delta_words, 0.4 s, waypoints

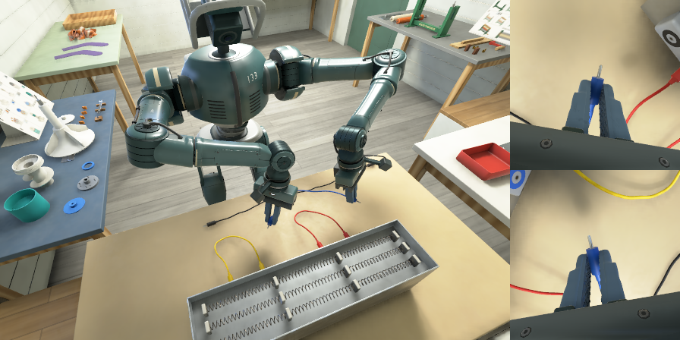R 28 607 379, -10 97 -24, -91 2 42, 11. L 275 602 449, 21 96 -17, -60 0 -80, 11. Base. Camera 696, -2 73 69, 100 3 0

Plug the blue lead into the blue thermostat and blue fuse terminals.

R left 2 down 4 near 47 ccw 26 close 11 L left 47 up 3 near 33 cw 19 close 11 B500500500
